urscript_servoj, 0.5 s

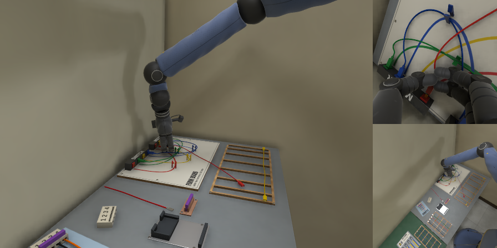R joints 85 57 -123 74 -65 -13 7, 716 -753 27, -7 -38 -92, -26 90 -35, 0, tips 0 -6 159, 15 8 161, -15 8 160. Torso joints 863. Base. Camera 538 330 446, 9 -96 -27, -99 -10 4
servoj([1.4780, 0.9901, -2.1427, 1.2942, -1.1291, -0.2345, 0.1179])
rq_move(255)
set_thumb([0.000, -0.006, 0.159])
set_index([0.015, 0.008, 0.161])
set_middle([-0.015, 0.008, 0.160])
set_torso([0.863])
set_base([0.000, 0.000, 0.0000])

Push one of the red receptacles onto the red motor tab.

servoj([1.4775, 0.9894, -2.1428, 1.2928, -1.1297, -0.2332, 0.1175])
set_thumb([0.000, -0.004, 0.157])
set_index([0.015, 0.005, 0.159])
set_middle([-0.015, 0.007, 0.160])
set_base([0.000, 0.000, 0.0001])
